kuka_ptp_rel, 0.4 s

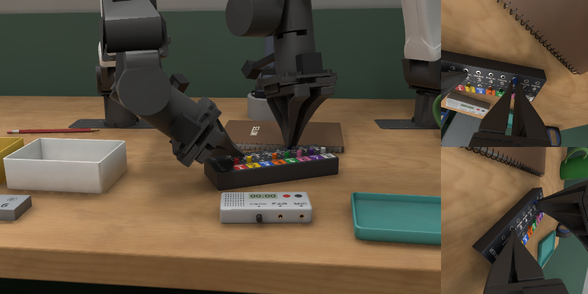R joints 20 27 107 36 39 13, 336 -52 35, -16 77 -62, -11 61 78, 0. L joints 49 21 96 58 105 71, 301 24 43, 25 10 -96, -38 92 0, 7. Camera 1034 -13 263, -95 -9 -30, -8 100 -2

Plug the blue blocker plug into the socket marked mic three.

L: PTP_REL {A1 0.01, A2 0.00, A3 -0.75, A4 0.89, A5 0.02, A6 0.05}
L: GRIP(0.0)
